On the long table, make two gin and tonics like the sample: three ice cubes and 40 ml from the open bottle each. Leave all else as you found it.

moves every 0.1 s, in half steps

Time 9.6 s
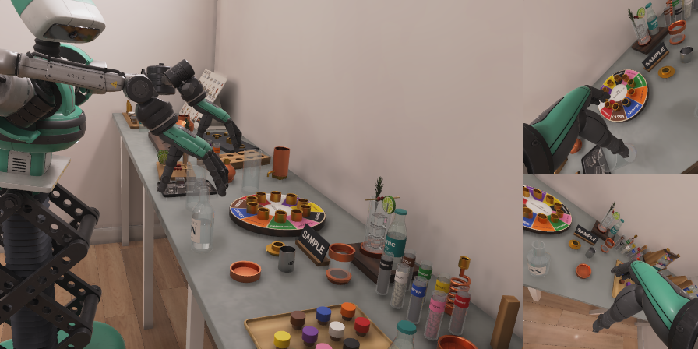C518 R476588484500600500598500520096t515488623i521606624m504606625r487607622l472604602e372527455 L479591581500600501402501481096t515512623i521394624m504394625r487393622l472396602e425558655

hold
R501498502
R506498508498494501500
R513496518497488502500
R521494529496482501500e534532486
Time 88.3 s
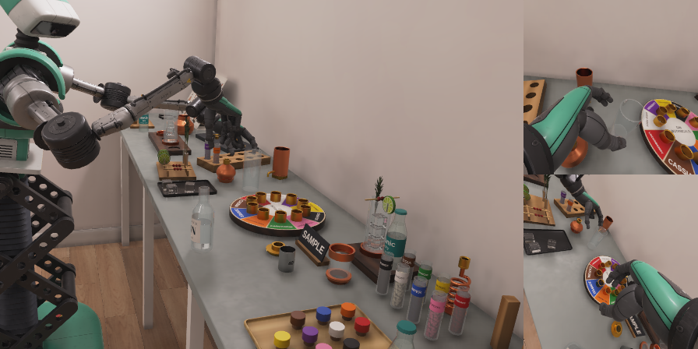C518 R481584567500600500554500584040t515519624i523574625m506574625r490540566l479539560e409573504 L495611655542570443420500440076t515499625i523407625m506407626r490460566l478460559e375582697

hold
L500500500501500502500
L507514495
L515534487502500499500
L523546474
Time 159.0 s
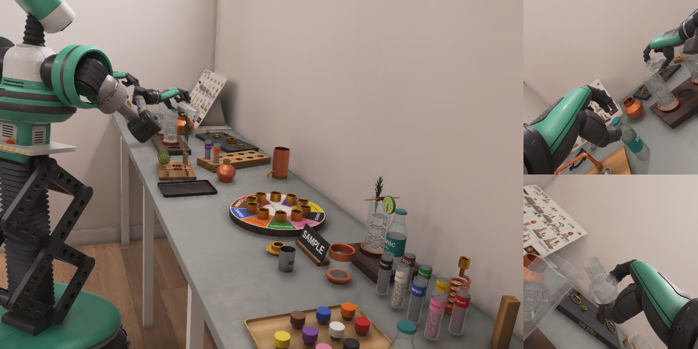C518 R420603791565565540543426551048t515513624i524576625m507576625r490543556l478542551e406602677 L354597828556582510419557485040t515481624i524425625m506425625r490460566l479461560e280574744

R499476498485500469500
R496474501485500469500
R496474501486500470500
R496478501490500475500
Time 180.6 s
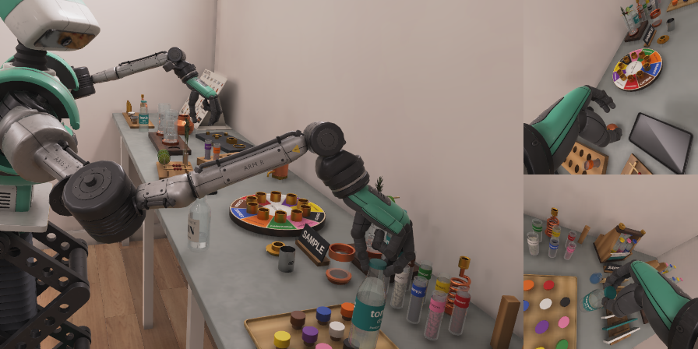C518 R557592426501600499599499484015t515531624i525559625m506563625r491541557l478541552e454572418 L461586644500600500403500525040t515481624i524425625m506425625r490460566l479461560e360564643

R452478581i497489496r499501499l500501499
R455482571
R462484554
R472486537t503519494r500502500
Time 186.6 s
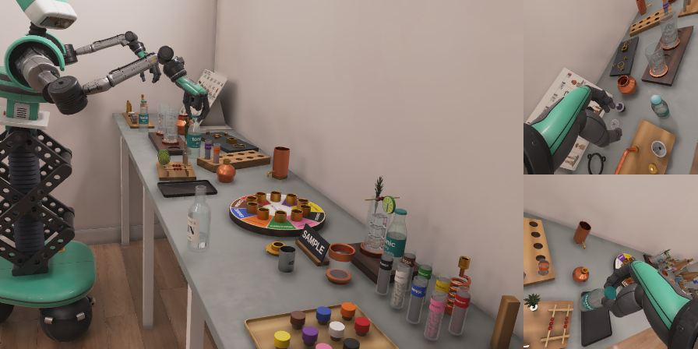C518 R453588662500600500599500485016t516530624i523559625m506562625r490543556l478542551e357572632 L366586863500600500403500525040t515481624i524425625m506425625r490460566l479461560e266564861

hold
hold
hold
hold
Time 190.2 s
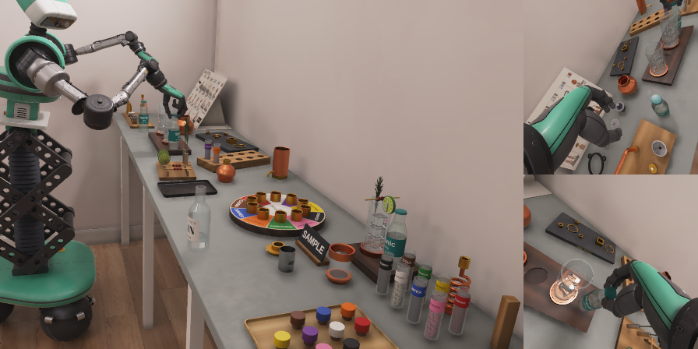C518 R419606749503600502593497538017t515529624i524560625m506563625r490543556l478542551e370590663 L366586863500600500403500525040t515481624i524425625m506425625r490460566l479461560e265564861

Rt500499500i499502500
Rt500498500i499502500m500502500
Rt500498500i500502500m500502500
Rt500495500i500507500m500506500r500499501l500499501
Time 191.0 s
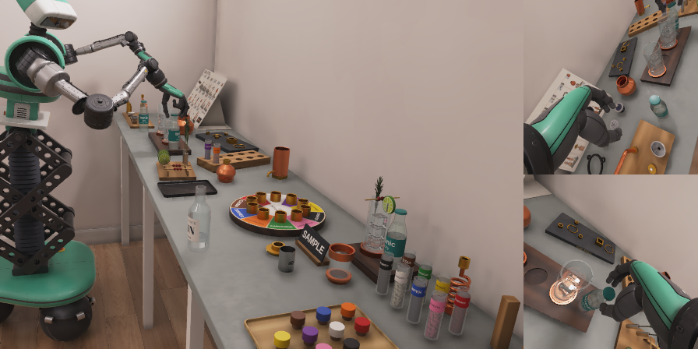C518 R419604749503600501593497538041t515519624i523575625m506575625r490542560l479540555e370590663 L366586861500600500404500527040t515481624i524425625m506425625r490460566l479461560e265564861

R500456493500496500500t500496500i500504500m500504500l500499504 L498506445500522500500
R503458480500490500500t500494500i500506500m500506500r500498503l500499504 L497502426500530500500
R509460457500484500500r500500502 L496508415500532500500
R513460432500476500500r500500501e486472439 L496518415500532500500
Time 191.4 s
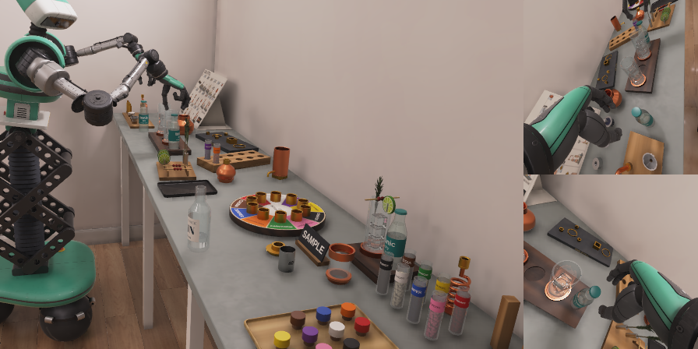C518 R421595743503600502589497546051t515514624i524580625m506580625r490540565l478539559e371586661 L366588845500600500412500547040t515481624i524425625m506425625r490460566l479461560e266565861

R518462414498470501500r500500501 L497530426500530500500
R519464406498470501500 L498538445500526500500
R519468406500470503500 L500540468499518498500
R517468407500470503500 L501536487497510500500
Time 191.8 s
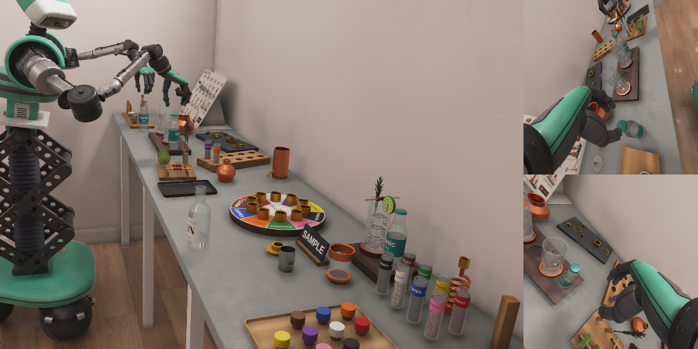C518 R425587722501600501576498565052t515513624i524580625m506580625r490540566l478539559e365580645 L366596835500600500421500561040t515481624i524425625m506425625r490460566l479461560e268568861

R517470407498472501500 L500522497498504501500
R519470406498472501500 L500508500500502500500
R518474411498476501500
R515476424498480501500
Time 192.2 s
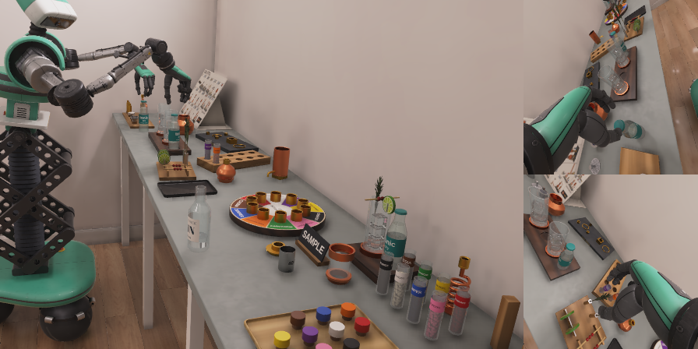C518 R429581703501600501562499578052t515513624i524580625m506580625r490540566l478539559e360575636 L366598835500600500422500563040t515481624i524425625m506425625r490460566l479461560e268569861

R510482441498484501500
R507486458500488500500
R505492477500492500500
hold
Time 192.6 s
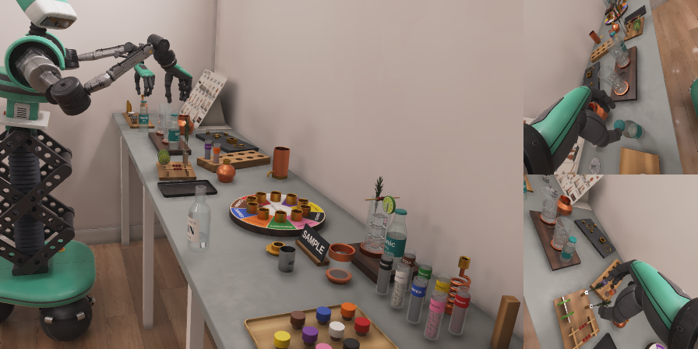C518 R431579695500600501555499583052t515513624i524580625m506580625r490540566l478539559e358573634 L366598835500600500422500562040t515481624i524425625m506425625r490460566l479461560e268569861

hold
hold
hold
L501514509
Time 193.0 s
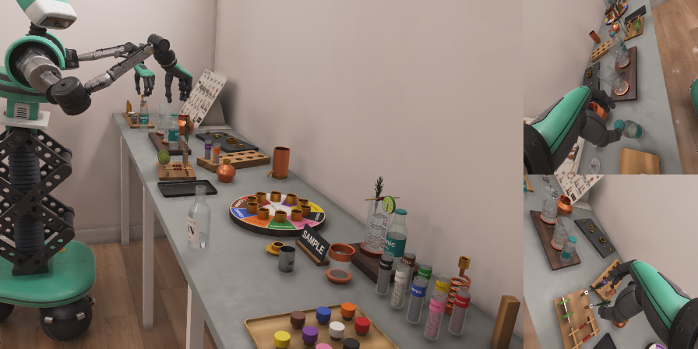C518 R431579695500600501555499583052t515513624i524580625m506580625r490540566l478539559e359573634 L366598835500600500422500562040t515481624i524425625m506425625r490460566l479461560e268569861

L504530517
L504542517
L503544510
R499498498 L501538504
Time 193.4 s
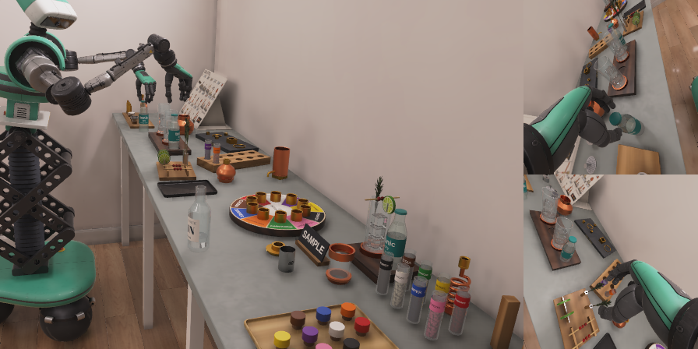C518 R431579695500600500556500583052t515513624i524580625m506580625r490540566l478539559e359573634 L367607838500600500422500563040t515481624i524425625m506425625r490460566l479461560e267571860

L498526501t500497500i500503500m500503500
L499514498t500495500i500505500m500505500
L500504500i500505500m500505500
Lt500496500i500505500m500505500
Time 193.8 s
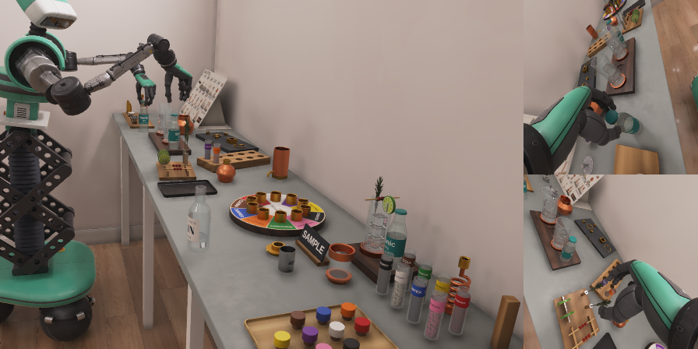C518 R431579695500600501555499583052t515513624i524580625m506580625r490540566l478539559e359573634 L367610838500600500422500563031t515476624i524430625m506430625r490460566l479461560e267572860

Lt500497500i500505500m500505500
L500500500t500497500i500505500m500505500
Lt500497500i500505500m500505500
Lt500497500i500505500m500506500
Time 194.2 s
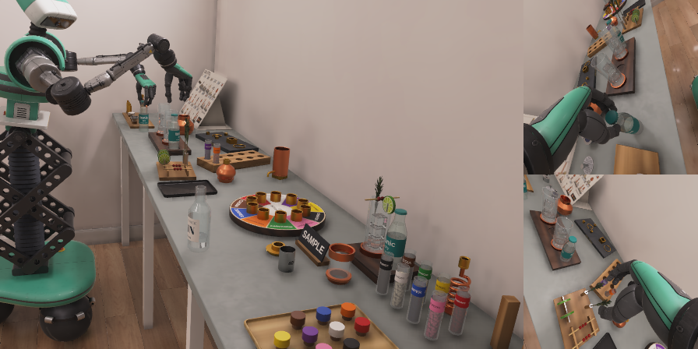C518 R431579695500600501556499583052t515513624i524580625m506580625r490540566l478539559e359573634 L367610838500600500422500563021t515473624i524436626m506437626r490460566l479461560e267572860

Lt500497500i499500500m500506500
Lt500501500i500499500m500506500
Lt500495499i499504499m500502499l500500499
Lt501487497i499508498m500505497r500500497l500500498
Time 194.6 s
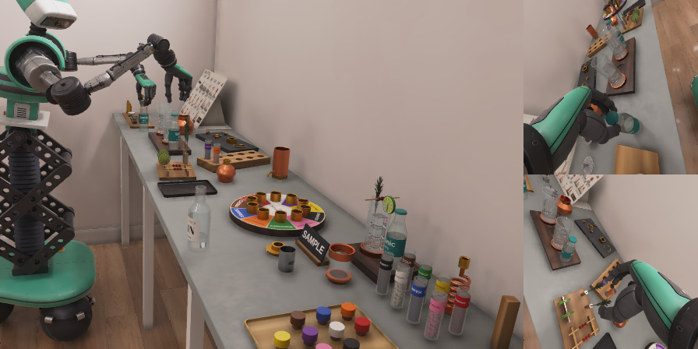C518 R431579695500600501556499583052t515513624i524580625m506580625r490540566l478539559e359573634 L367610838500600500422500563019t516473624i523437625m506440626r490460566l479461560e267572860

Lm500504497l501500497
Lt501486496i499507498m499505497r500500497
Lt501485496i499508498m499506497r500500497l501499497
L500496500r500500497
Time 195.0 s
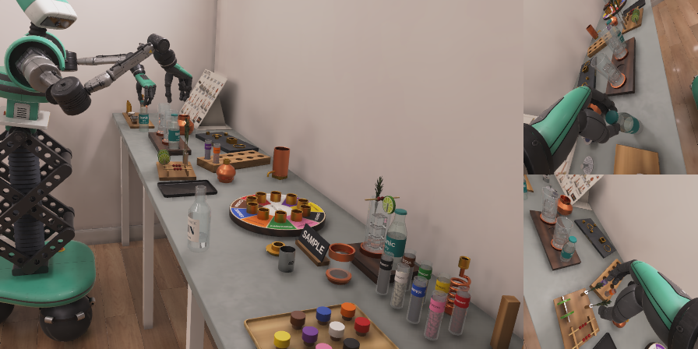C518 R431579695500600501556499583052t515513624i524580625m506580625r490540566l478539559e359573634 L367610838500600500422500563017t516471624i524437626m506440625r490460562l479460556e267572860

L499480498i499509497r500500497l500500498
L501462492t501485495m500506497r500500497l500500498
L509452467t501483495i498511497m500507497l500500498
L515450438t501481493i498512496m500508496r500499497l500499498e532498500
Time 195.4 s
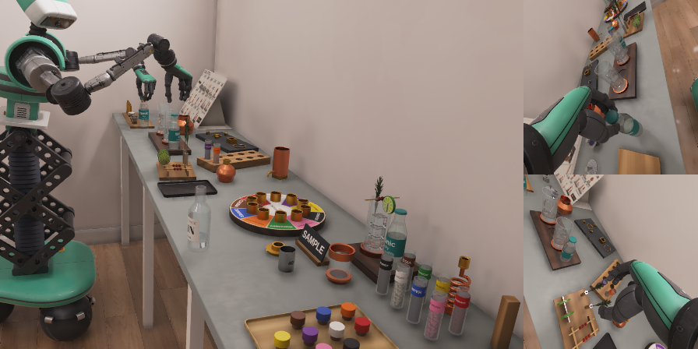C518 R431579695500600500556500583052t515513624i524580625m506580625r490540566l478539559e359573634 L368603833500600500422500562016t515470624i524438626m506440625r490460559l479460553e269571860

L520452415500498500500l500499498e545502498
L525456404e559508493
L528462397t502481494r499499499l500499499e570512488
L532466396500500500500
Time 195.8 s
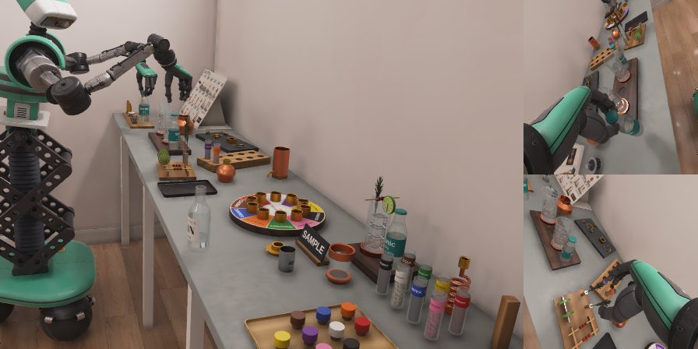C518 R431579695500600500556500583052t515513624i524580625m506580625r490540566l478539559e359573634 L374594812500600500421500562016t515470624i524438626m506440625r490459557l478459551e281573859

L535474397
L542478400r500498499
L554488406
L564498421
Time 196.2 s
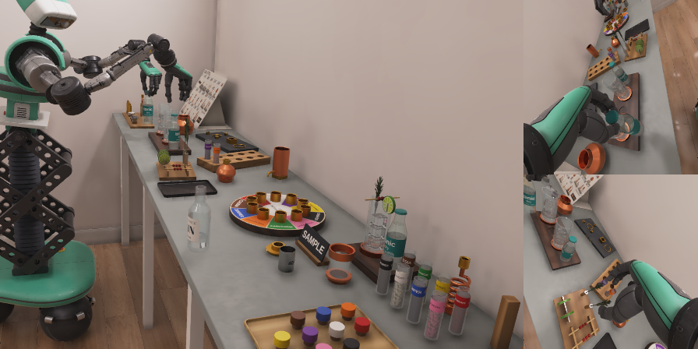C518 R431579695500600500556500583052t515513624i524580625m506580625r490540566l478539559e359573634 L385591791499600500421499562016t515470624i524438626m506440625r490457556l478458551e301575852

L576506444
L581512470499498498500
L576520493
R498500501 L562528505
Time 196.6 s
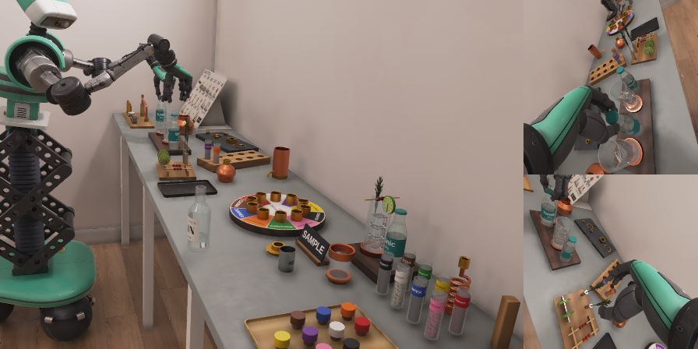C518 R431579695500600500556500583052t515513624i524580625m506580625r490540566l478539559e359573634 L401595786499600500421499561016t515470624i525438626m506440625r490457556l478458551e315576842

L537530508
L515528507t503481494i497512496m500508497e500504500
L502518506
hold
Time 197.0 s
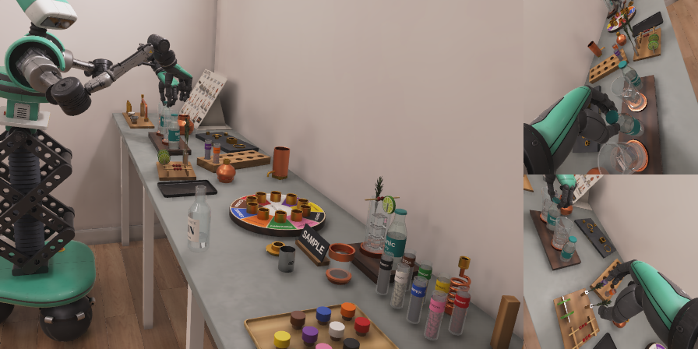C518 R431579695500600500556500583052t515513624i524580625m506580625r490540566l478539559e359573634 L405600787500600500421500561016t515471624i524438626m506441625r490457556l478458551e317577841

hold
hold
L504508499499500498500
L508520501498500497500
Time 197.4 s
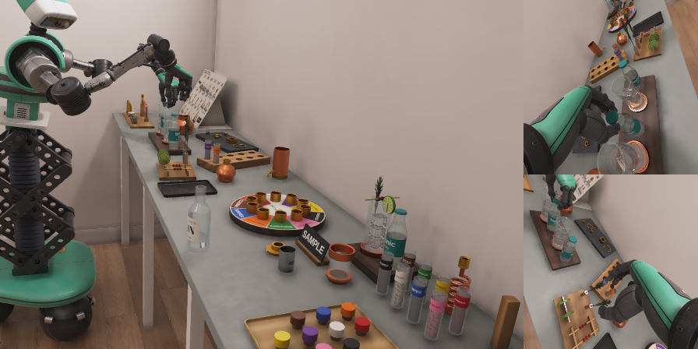C518 R431579695500600501556499583052t515513624i524580625m506580625r490540566l478539559e359573634 L405601787501600499421501561016t516471624i524438626m507441625r490457556l478458551e316577841

L507524503
L503520500t502485496i498510497m499505498
L500512500t501495499i499503499m500502499
Lt500501500i500499500m500499500
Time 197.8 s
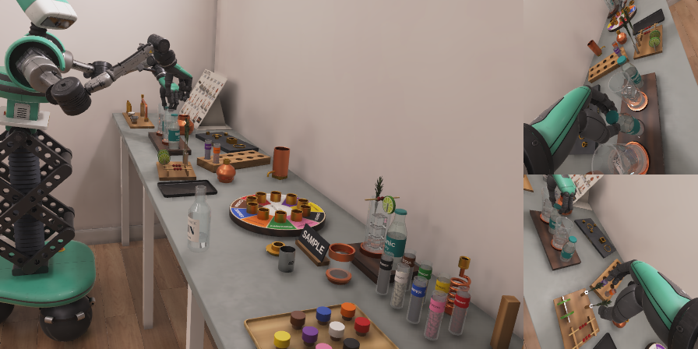C518 R431579695500600500556500583052t515513624i524580625m506580625r490540566l478539559e359573634 L406606787501600499421502561018t516471624i524437626m506440625r490457556l478458551e316579840

Lt500501500i500499500m501498500
L499498498t500501500i500499500m500498500
Lt500502500i500498500m500498500
Lt500506500i500494500m500493500r500501501l500501501
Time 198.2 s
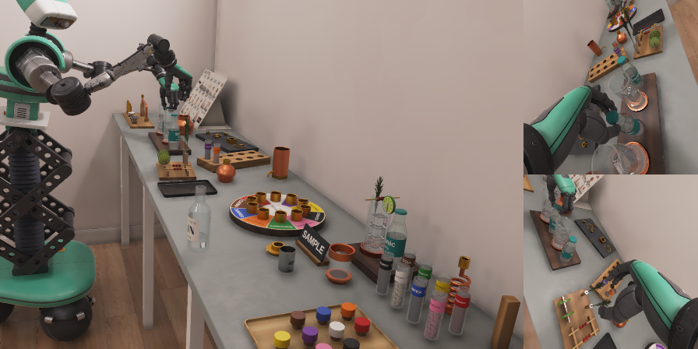C518 R431579695500600501556499583052t515513624i524580625m506580625r490540566l478539559e359573634 L406605787502600499421502561022t516473624i524435626m506438625r490457556l478458551e316579840

Lt500510500i500489499m500487500r500501502l500501504
Lt500507500r500502506l500501503
Li500495500r500501504l501501506
Li500499500r500503504l501501504
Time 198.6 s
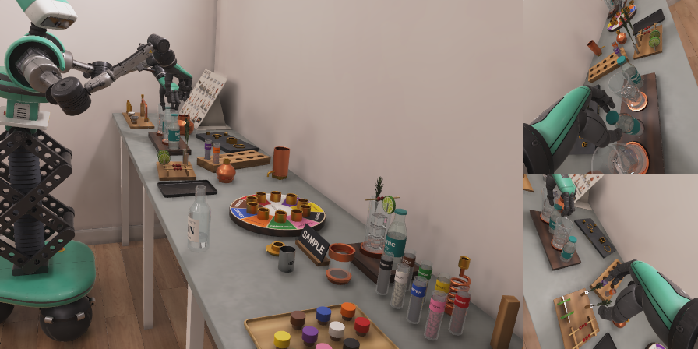C518 R431579695500600501556499583052t515513624i524580625m506580625r490540566l478539559e359573634 L406605787501600499421502561041t516481624i524425625m506425625r490459561l478460555e316579840

Rt500498500i499503501m500496499 Lr500502503l501501504
Rt500491501i497511501m499480490 Lr500501503
Rt500482500i495516500m499467470
Rt501481499i495520498m500470461 Lt499500500r500499502
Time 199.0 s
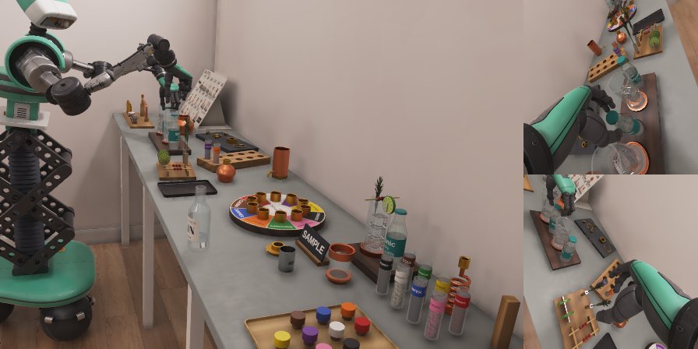C518 R431579695500600501556499583058t515500625i520595626m505551604r490540566l478539559e359573634 L406605787501600499421502561042t516482624i524425625m506425625r490461564l479461559e316580840

Rt501484498i495514498m501485464
Rm501497480
Rt500496499m500500491
Rm500500497
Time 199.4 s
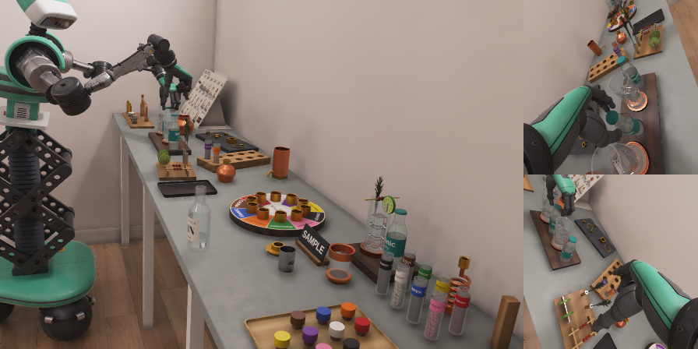C518 R431579695500600501556499583071t515488623i516603625m506544575r490540566l478539559e359573634 L406605787501600499421502561042t515482624i524425625m506425625r490460566l479461559e316580840

R499500498t499502501i499498501 L500496500
R501512492500492500500t500507502i499493501 L500478500
R503526480500484500500t500512502i500488501 L498458501t500502500i500497500m500497500
R501538467500476500500t500513501i500488497 L494452509499498498500t500505500i500495500m500495500
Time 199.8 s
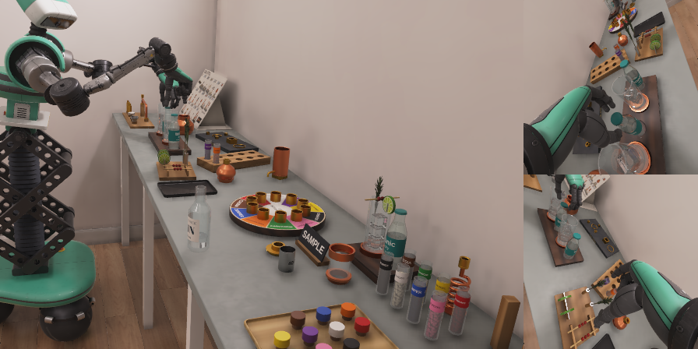C518 R431582693500600500551500586060t515494625i515595626m506544575r490540566l478539559e358573634 L406601787501600499421502561043t515482624i524424625m506424625r490460566l479461559e316578840

R499548457500468500500i500490492 L489454522500494500500
R499552450500464500500i500489484 L476460549500490500500
R498552445497464500500t500502496i501489485 L463466575500488500500
R499552447497466500500t500506492i501490491 L454476591501486502500
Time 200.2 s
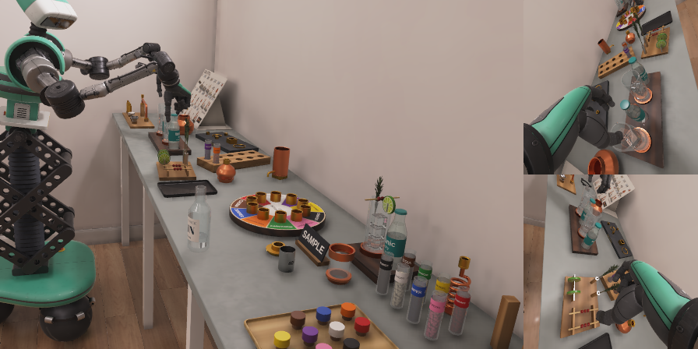C518 R431593682500600500527500596042t515504624i516578610m506544575r490540566l478539559e355575631 L401592797502600499417503556051t515487624i524420625m506420625r490460566l479461559e310575846

R505554448500466500500t500511483i501490497 L452480595501484502500
R516560450500464500500t501510485i502489500 L450486596501484502500e430486542
R524566454498464501500t501509490i501495500 L450488596500486503500e427482539
R526570464497464500500t501509496i500495500 L452488598500486503500
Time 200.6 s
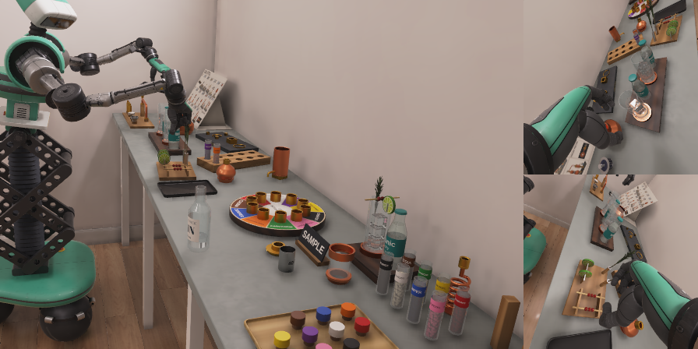C518 R435608670500600500498500600022t516518607i518567608m506543575r490540566l478539559e358578636 L389589820501600499410502544051t515487624i524420625m506420625r490460566l479461559e295572855

R523574474499466498500t501511499 L450492596501486502500
R517572483499470498500t501507500i500499500 L450492596501486502500
R510566490497474500500t500500499i501496498m500500499r500500499 L450490596500486500500
R505552497497482500500t500498500i500499500m500500499r500500501 L450492596500486500500
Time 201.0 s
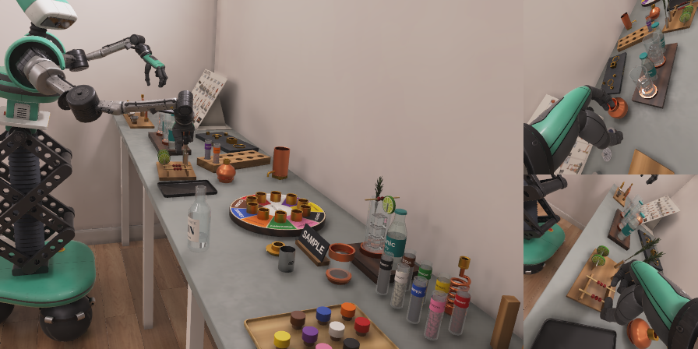C518 R438624667500600500476500597013t517525606i518563607m506543574r490540565l478539559e365580645 L378587841502600500406502534052t515487624i524420625m506420625r490460566l479461559e279569860

R503536500499490498500t500502500m500501500 L450492596501486502500
R500518500m500500501 L455492588500488503500
R499506498t501504500 L463492575500490503500
Rt501503498i501496498m500500499r500500499 L472492557501492502500
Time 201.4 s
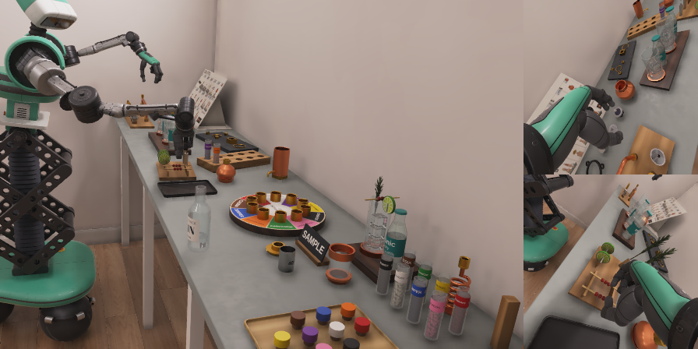C518 R438627667500600500474500596010t517529606i518564608m506543574r490540567l478539559e366581647 L368585859500600499403501526052t515487624i524420625m506420625r490460566l479461559e268566861

Rt500502500i500500499m500501500 L481494538
Ri500501500m500501500 L489498520500498500500
Rm500500501
hold
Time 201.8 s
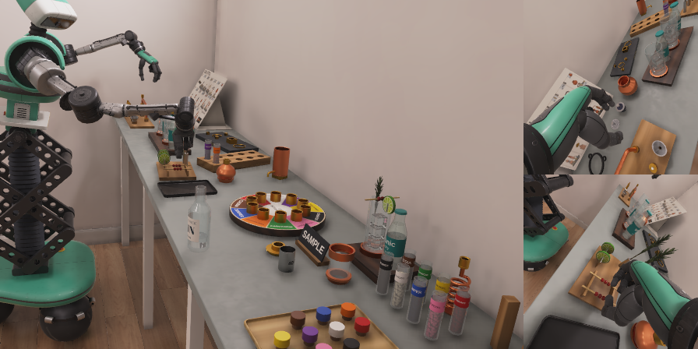C518 R438627667501600500474500596009t517530607i518564607m506544574r490540566l478539559e366581647 L366585863501600499403501525052t515487624i524420625m506420625r490460566l479461559e265564861

L500498500
R500500500
R499514498501496502500
R498530494501494502500
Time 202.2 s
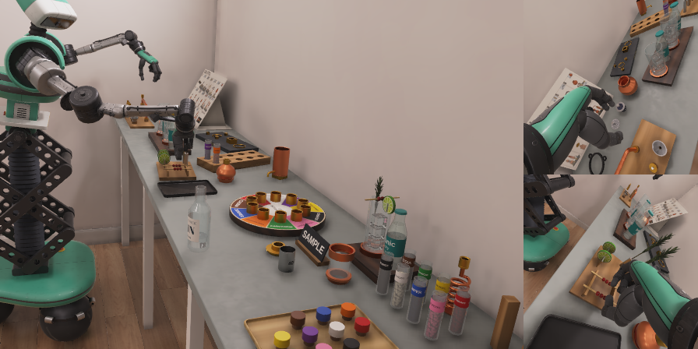C518 R438629667500600500472500596009t517530607i518564607m506544575r490540566l478539559e366581648 L366585863500600500403501525052t515487624i524420625m506420625r490460566l479461559e265564861

R499540496
R499544498
R498538501
R500526500t500502500i500498500
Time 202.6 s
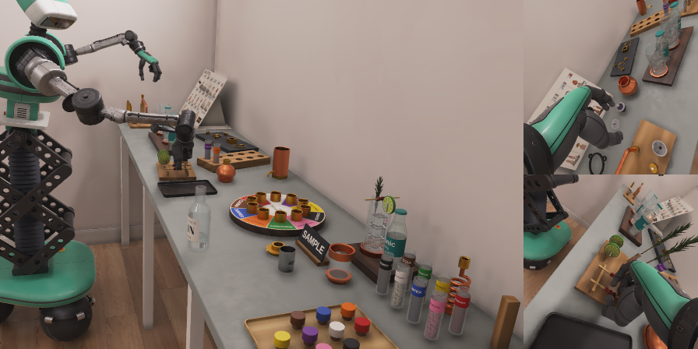C518 R438637666500600500471500596009t517530607i518564607m506544575r490540566l478539559e367583650 L366585863500600500403500525052t515487624i524420625m506420625r490460566l479461559e265564861

R500514500t500505500i500495501
R500506500i500495500
Ri500495500
Ri501495500
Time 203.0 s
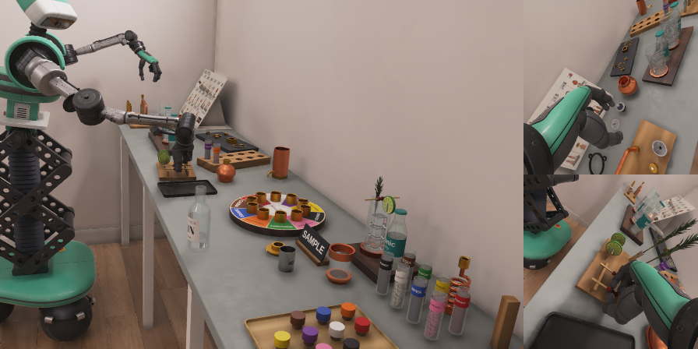C518 R438639666500600500471500596001t517535607i518559608m506544574r490540566l478539559e367584651 L366585863500600500403501525052t515487624i524420625m506420625r490460566l479461559e265564861

Rt500501500i500495500
Rt500502500i500495500
Rt500499499i500499499
Rt501501498i501498498m500500497r500501498l501501498
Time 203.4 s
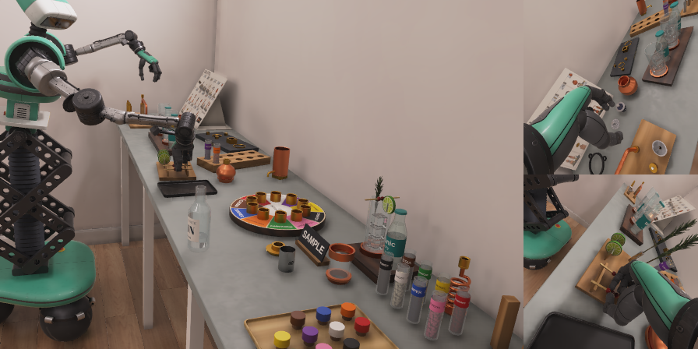C518 R438639666500600500471500596000t517535607i518556609m506544574r490540566l478539559e367583651 L366585863500600500403501525052t515487624i524420625m506420625r490460566l479461559e265564861

Rr500500497
Rt501504499i501497499m500500497r500500497l501500497
Rt500503499i500497499m500500497r500500497l500500498
Rm500500497r500500497l500500498
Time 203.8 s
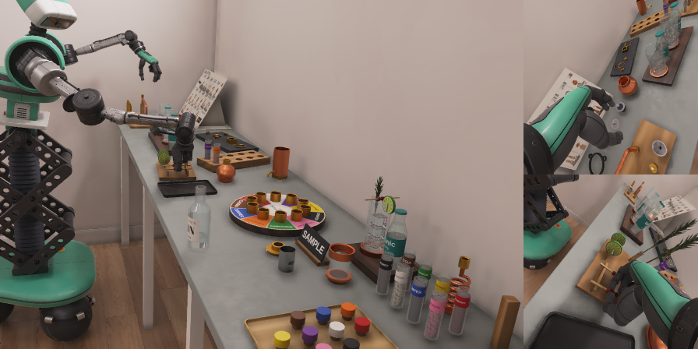C518 R438639666500600500471500596000t518535606i519555608m506544570r490540562l479540556e367584651 L366585863500600500403501525052t515487624i524420625m506420625r490460566l479461559e265564861

R500498500t500502499m500500497r500501498l500501498
R498484501
R494466502
R477454509500498500500e475496461
